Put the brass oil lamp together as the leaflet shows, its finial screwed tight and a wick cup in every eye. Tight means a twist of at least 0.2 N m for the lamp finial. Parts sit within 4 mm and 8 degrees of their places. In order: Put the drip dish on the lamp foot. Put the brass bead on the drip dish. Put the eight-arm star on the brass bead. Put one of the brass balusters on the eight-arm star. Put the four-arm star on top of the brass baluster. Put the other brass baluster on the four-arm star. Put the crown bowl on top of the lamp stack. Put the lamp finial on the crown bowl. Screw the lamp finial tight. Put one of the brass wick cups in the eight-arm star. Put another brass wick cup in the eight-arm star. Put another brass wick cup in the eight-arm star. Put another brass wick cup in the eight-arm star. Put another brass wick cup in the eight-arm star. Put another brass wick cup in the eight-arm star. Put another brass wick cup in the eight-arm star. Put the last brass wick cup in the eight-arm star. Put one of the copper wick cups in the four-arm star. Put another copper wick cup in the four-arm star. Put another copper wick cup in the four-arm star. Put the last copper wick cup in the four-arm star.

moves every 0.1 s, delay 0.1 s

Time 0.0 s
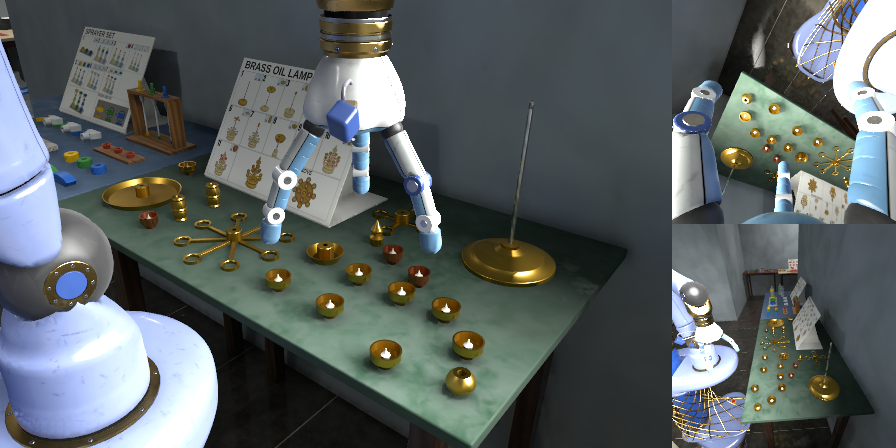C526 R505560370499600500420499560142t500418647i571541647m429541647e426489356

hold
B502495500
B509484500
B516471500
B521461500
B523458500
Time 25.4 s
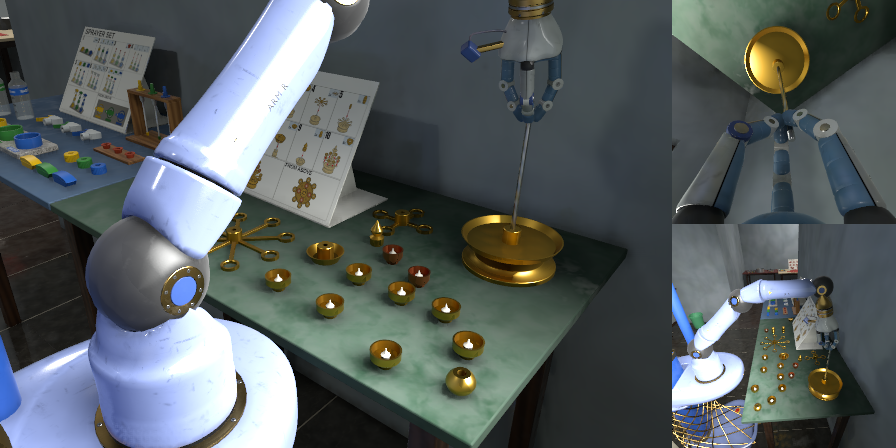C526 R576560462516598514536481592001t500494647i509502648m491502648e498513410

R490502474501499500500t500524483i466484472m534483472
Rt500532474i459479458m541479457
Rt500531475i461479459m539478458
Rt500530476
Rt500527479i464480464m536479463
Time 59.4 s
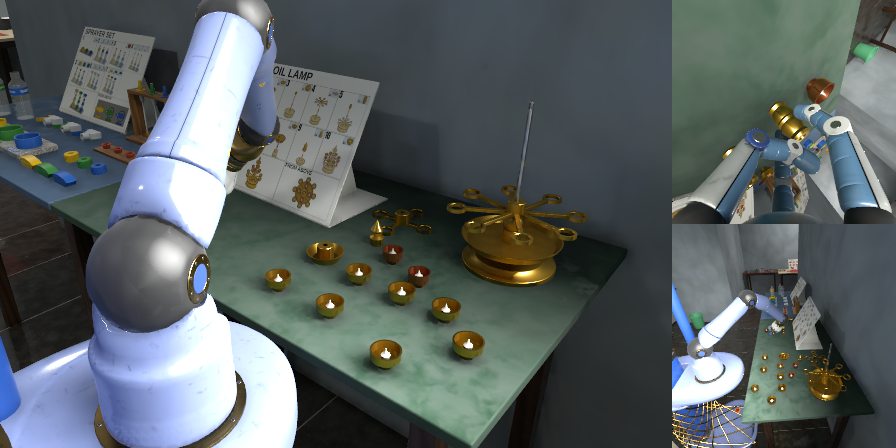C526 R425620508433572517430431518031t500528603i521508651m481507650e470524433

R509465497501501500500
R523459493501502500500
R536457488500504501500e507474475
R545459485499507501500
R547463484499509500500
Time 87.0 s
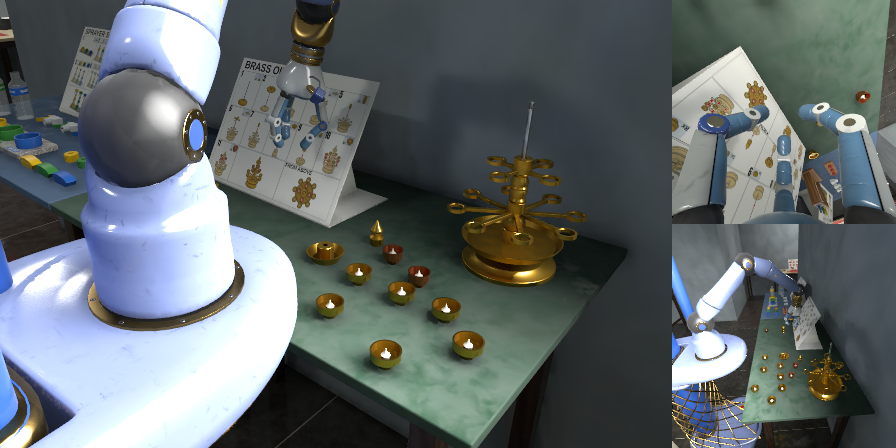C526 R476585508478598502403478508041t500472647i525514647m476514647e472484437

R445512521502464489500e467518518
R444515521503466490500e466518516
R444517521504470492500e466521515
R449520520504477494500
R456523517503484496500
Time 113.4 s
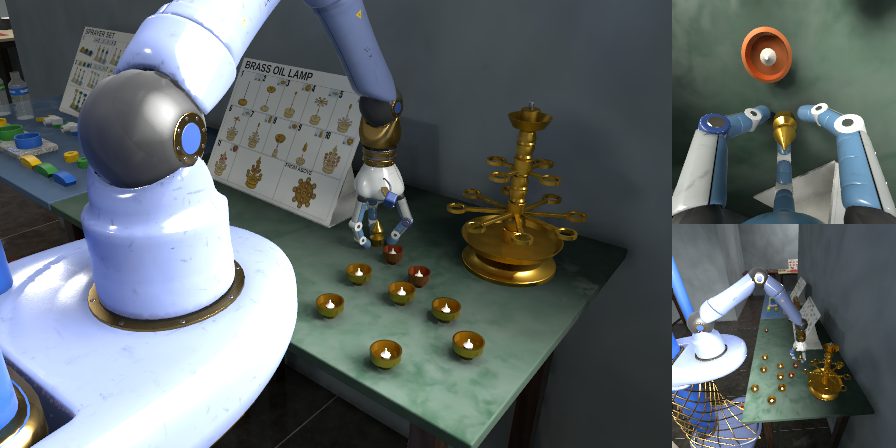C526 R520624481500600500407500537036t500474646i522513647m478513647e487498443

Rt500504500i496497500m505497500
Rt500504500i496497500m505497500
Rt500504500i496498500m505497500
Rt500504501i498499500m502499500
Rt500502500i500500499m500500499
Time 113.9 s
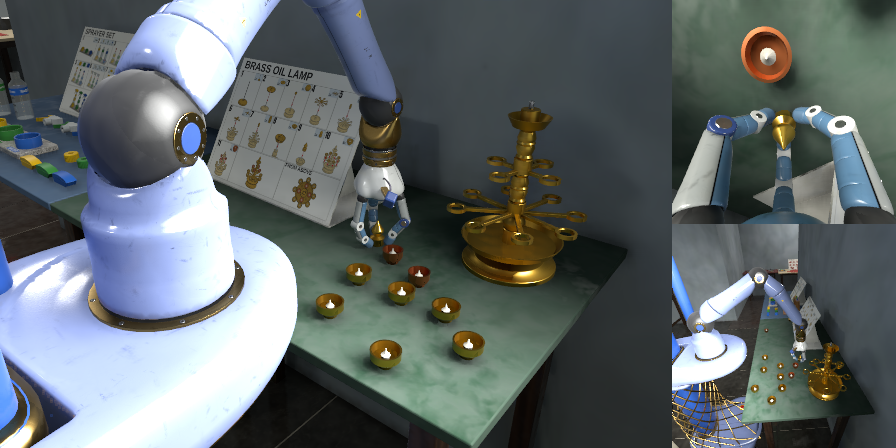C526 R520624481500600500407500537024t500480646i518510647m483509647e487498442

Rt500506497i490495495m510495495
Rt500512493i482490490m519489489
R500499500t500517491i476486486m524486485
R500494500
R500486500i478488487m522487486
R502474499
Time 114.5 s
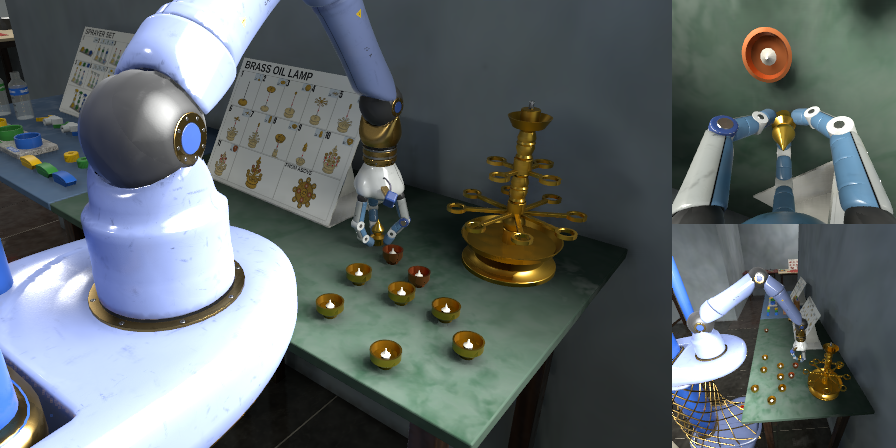C526 R520624481500600500407500537020t500481646i516509646m485508646e487497442

R506463497500499500500e492478488
R514454494500498500500
R522448493499497500500
R529446491499496500500
R531447489499496500500
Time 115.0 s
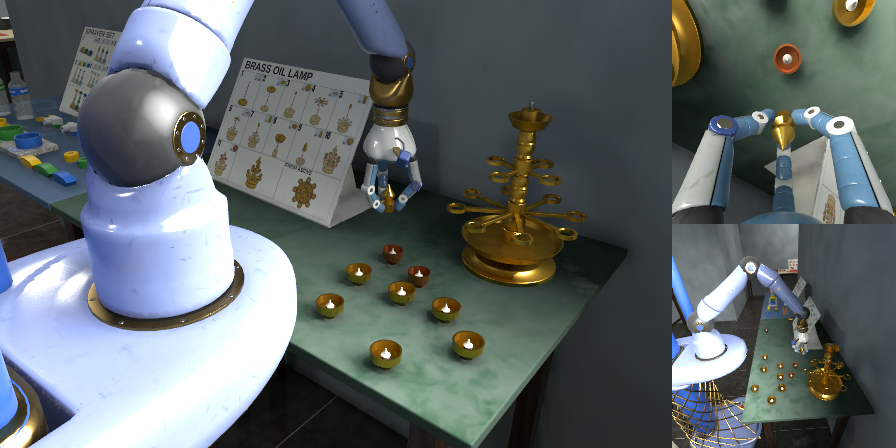C526 R526603480500600500406500535020t500481646i515509646m485508646e485486434

R532447489500496500500
R533447490500495500500
R532448490499495500500i480487487e506492486
R532448490499495500500e506495489
R532448490499495500500
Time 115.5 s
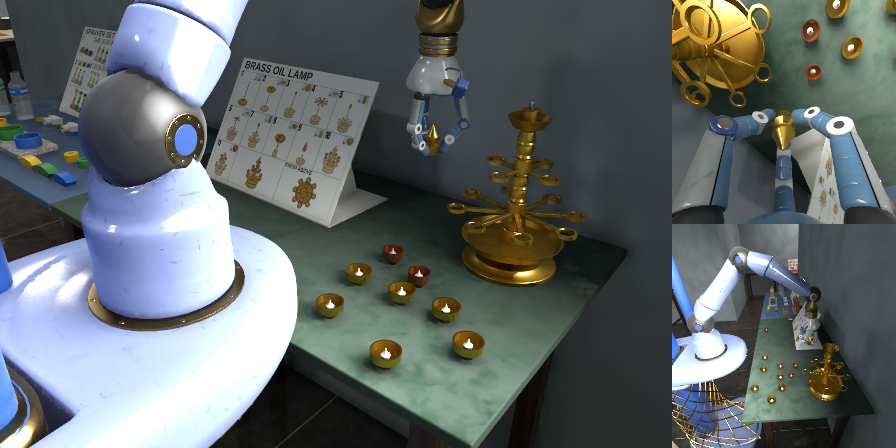C526 R543575474500600500404500527020t500481646i516509646m485508646e488478424

R533448490500495500500
R536452489500495500500
R539457488499496500500
R542470487499497500500
R542485487500497500500
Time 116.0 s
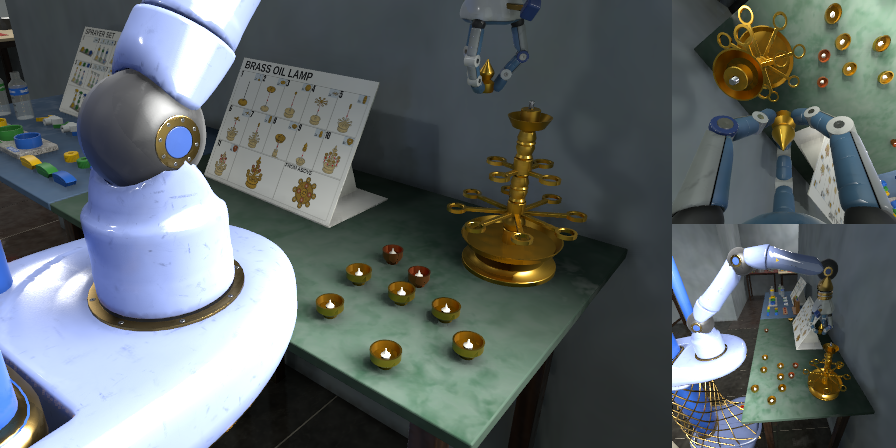C526 R561548469500600500402500518020t500481646i516509646m486508646e497480420

R534501489
R524512493
R513514497
R505511499
R501505499
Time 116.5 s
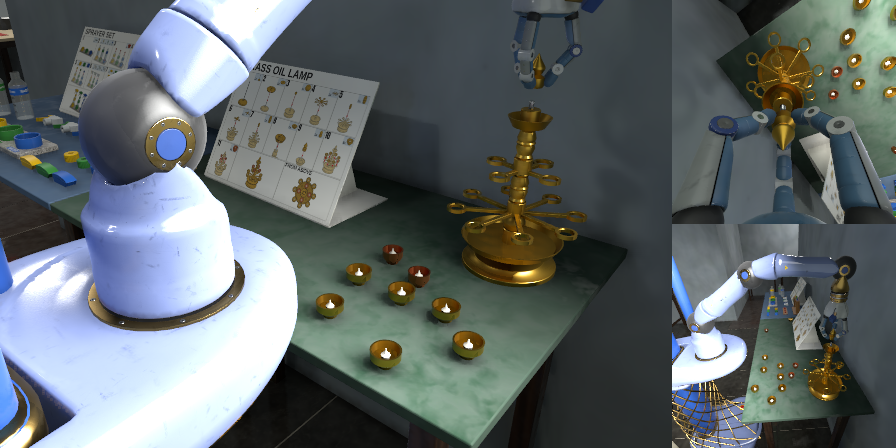C526 R577548464500600500401500515020t500481646i516509646m486508646e509490420

hold
R500500500
Rt500517491m521487487
hold
R500501500
R500503501
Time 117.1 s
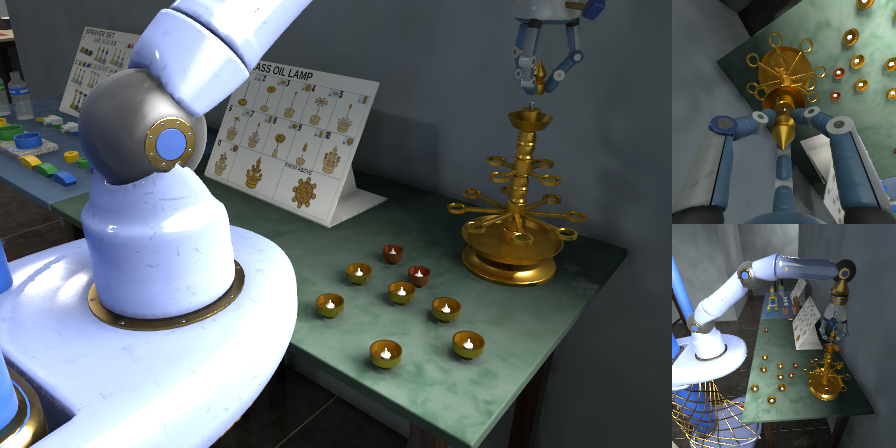C526 R577550464500600500401500515020t500481646i516509646m485508646e509490420

R500506501
R500509501
R500510500
R500509500
R500508500
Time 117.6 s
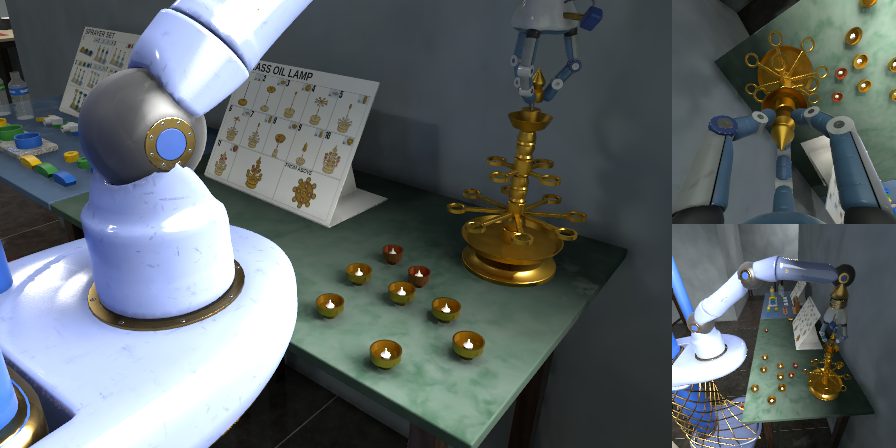C526 R577553464500600500401500515020t500481646i515508645m485508646e509490420

R500509500i481488489
Ri482488490m519488488
hold
hold
R500505500
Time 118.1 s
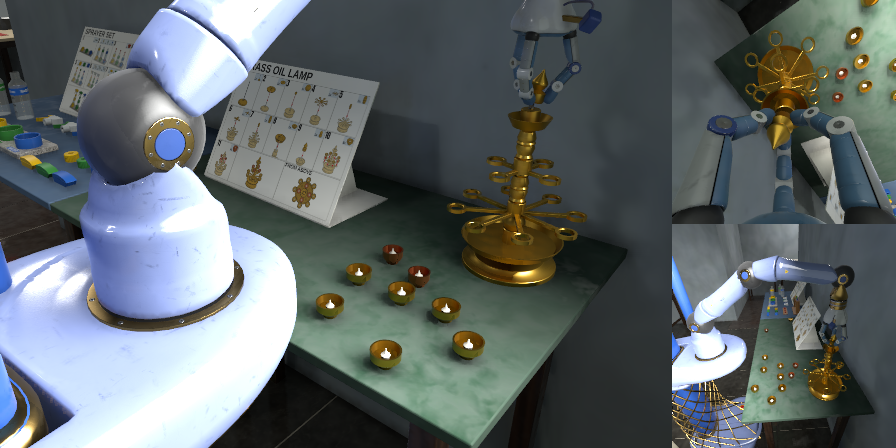C526 R577554464500600501401500515019t500480646i514508644m486508645e509490420

R500503500
R500499500t500519490i484488491m518487489
R500495500
R500492500
R500490500t500519490i483486489m518486488
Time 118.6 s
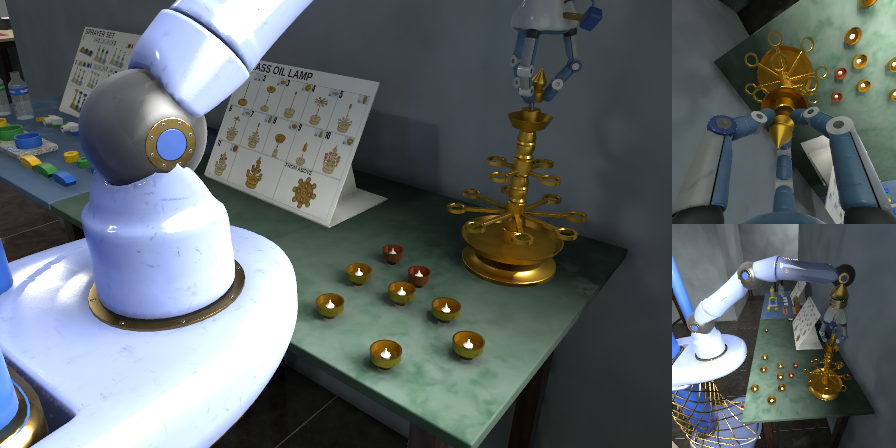C526 R577553464500600500401500515020t500480646i515508645m486508646e509490420

R500492499
R500494500
hold
R500499500
hold
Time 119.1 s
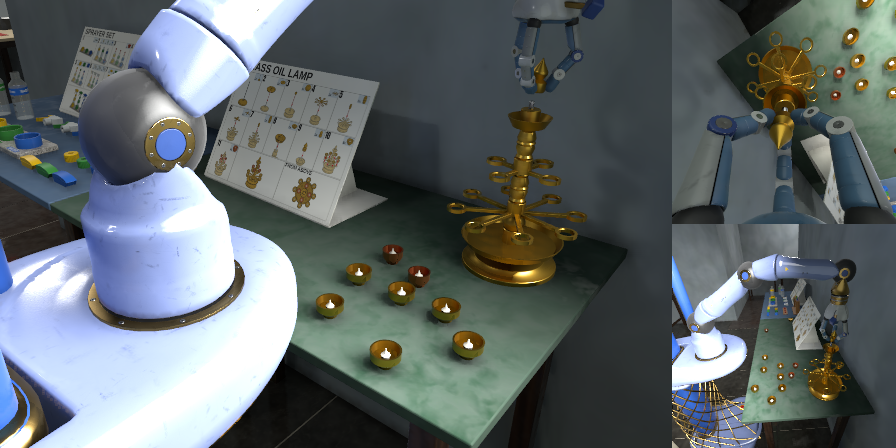C526 R577550464500600500401500515020t500480646i515508646m486508646e509490420

Rm517485488
hold
R499501500
R499503499
R499507499
R500509500
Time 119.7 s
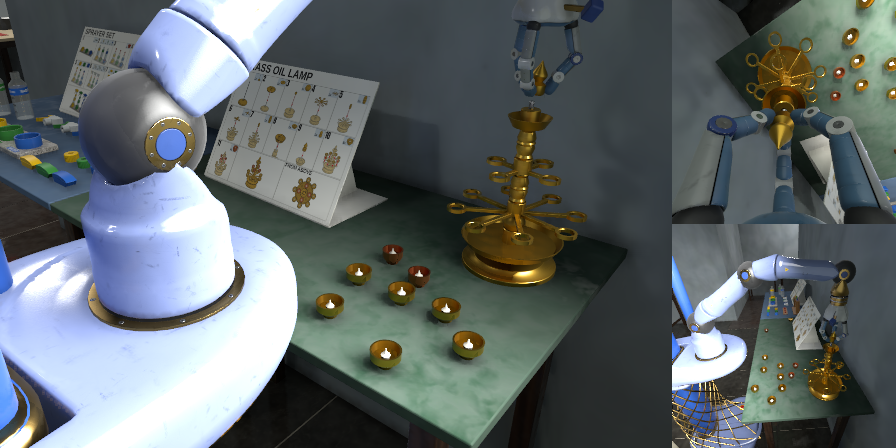C526 R577551464500600500401500515019t500480646i515508645m486508646e509490420

R500510500
R500510500
R500508499
R501507499
Rt500519490i484485490m517484488
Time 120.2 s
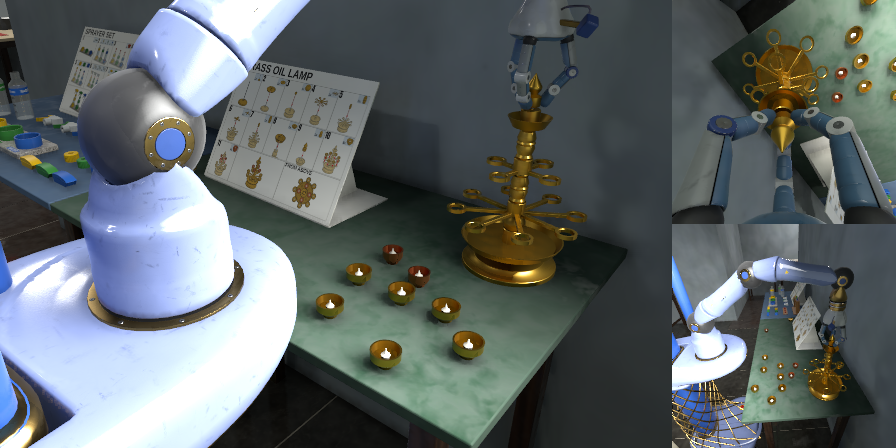C526 R577555464500600500401500515019t500481645i515509646m486508646e508489420

hold
hold
R502503499500524500500e498503506
R502503499500548500500
R502502499500558500500
R503503499501559501500
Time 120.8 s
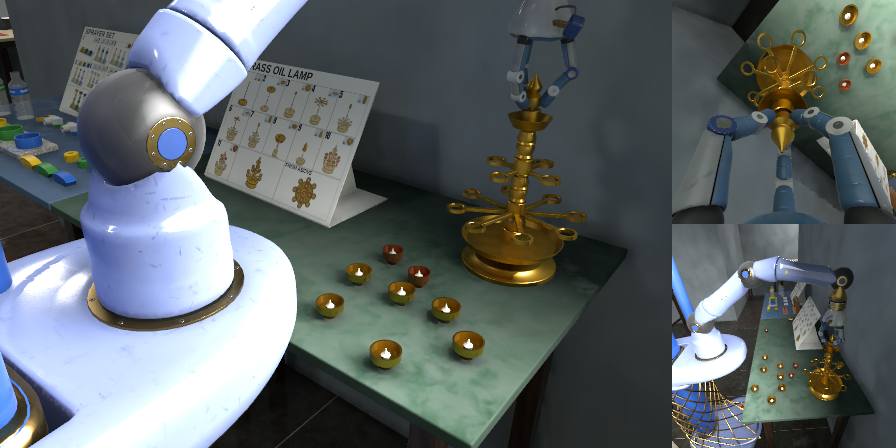C526 R577555465500600500412500547019t500481645i515509646m486508646e507490422

R502503498501560500500
R502503498500560500500
R502503498500560500500
R502502498501559500500e496505509
R501503497501559500500
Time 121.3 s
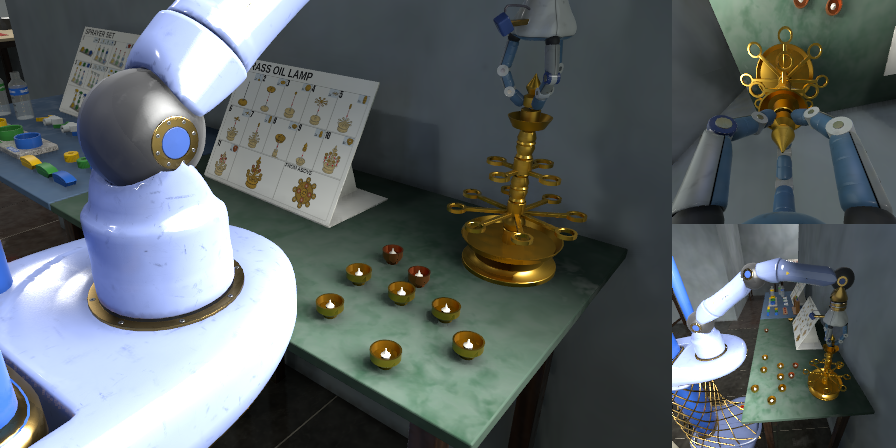C526 R577555464500600500501500600019t500481645i515509646m486509646e506492425

R501503497500560500500
R501503498500560500500
R500503498501560500500
R500503498501559500500t500518491i484485489m516482488
R500503498500559500500
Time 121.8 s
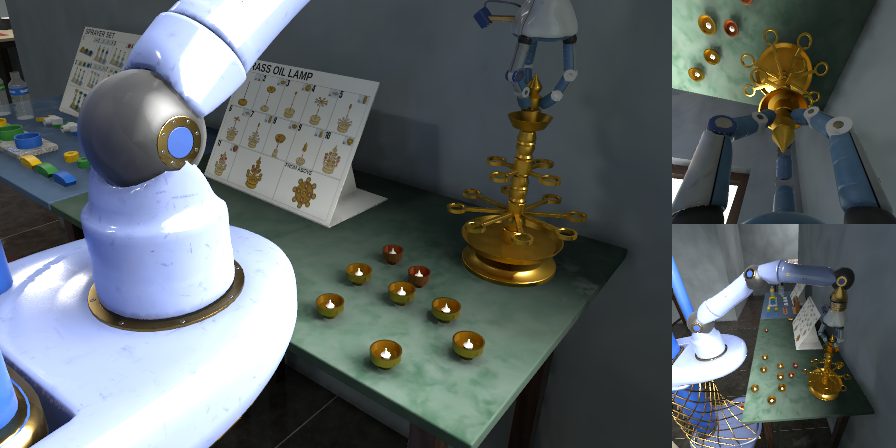C526 R578555464500600500589500545019t500481645i516509646m486509646e504493428

R499503498500560500500e496505509
R499503498501560500500
R499503499501559500500
R499503499500559500500
R499503500500559500500
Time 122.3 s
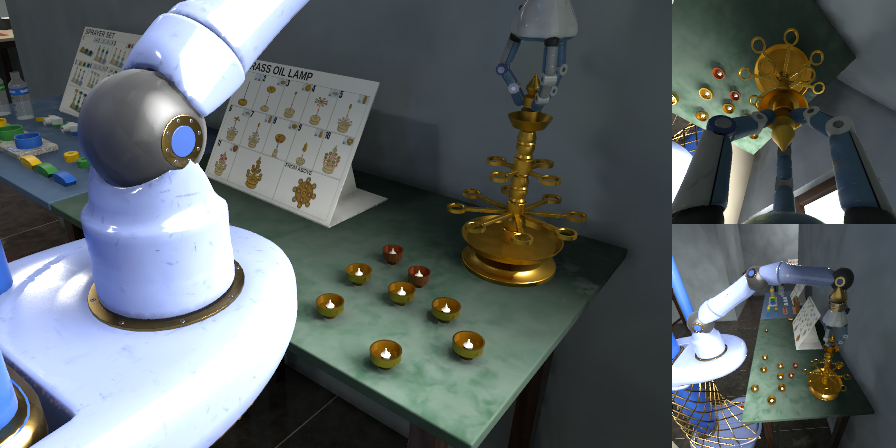C526 R577555463500600501581500441019t500481645i516508646m487508646e502495431

R499503500500560500500m514483488e496508509
R499503500500560500500
R499503501500559500500
R499503501500559500500
R499503501500559500500
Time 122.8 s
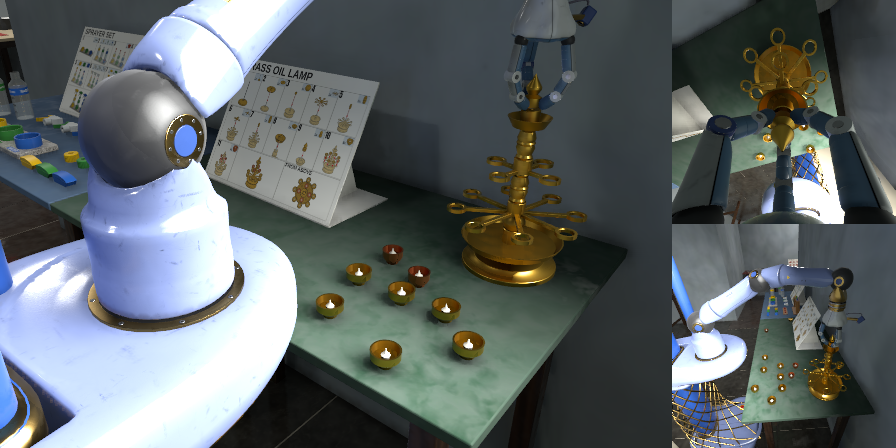C526 R577555463500600501485501401020t500480645i516508646m486508646e500498435

R500503501500560500500
R500503501500556500500e500510508
R500503501500535500500
R500503501500513501500
hold
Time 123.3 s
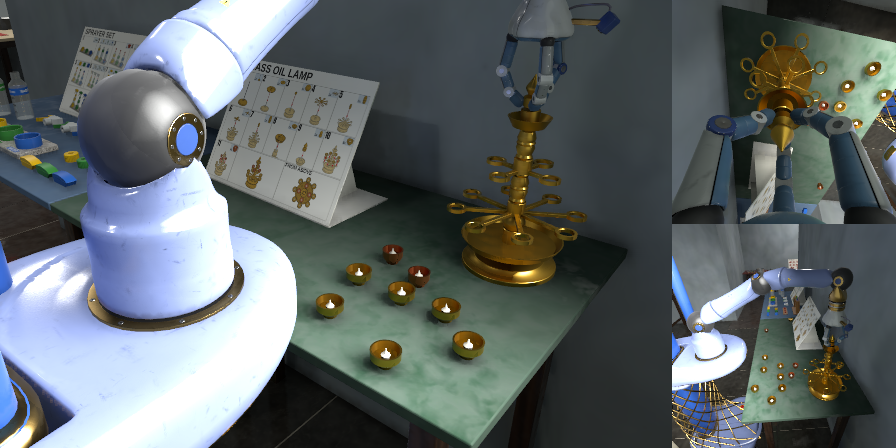C526 R577555464501600500411501454019t500480645i515508646m486508646e499501438

hold
Rt500515493i488490493m511487492
Rt500505498i496496498m504495498
Rt500499500i501500500m499500500
Rt500499500i501500500m499500500
Rt500498500i502501500m498501500
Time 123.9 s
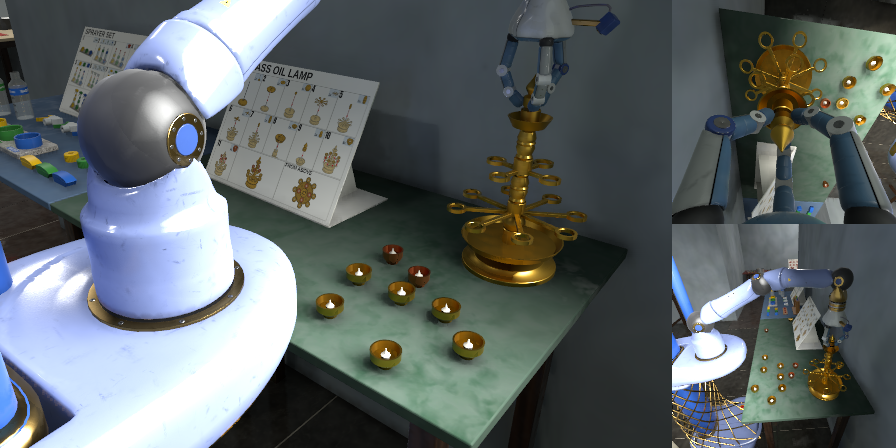C526 R577556464500600500410500456023t500479646i517509646m485508646e500501438

Rt500498500m498501500
Rt500497500i502501500
Rt500499500
Rt500501500m498501500
Rt500501500i502502500m496502500
R500500499500496500500t500500501i502502500m496502500
R500500499500476500500t500499501i502502500m497502500
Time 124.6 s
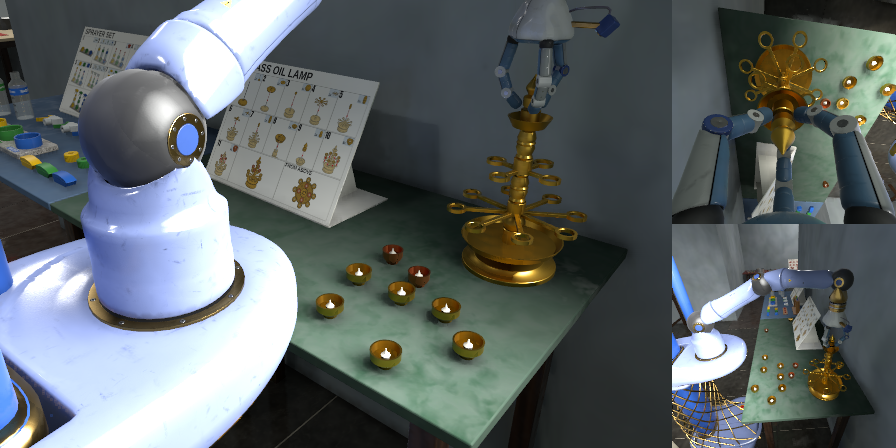C526 R577556464500600500410500456028t500477646i519510646m482510646e500502438

R501499500500453500500t500498501
R501498500500442500500t500499500
R500498500499441500500
R500499500499440500500
R500498500500440500500e500495496
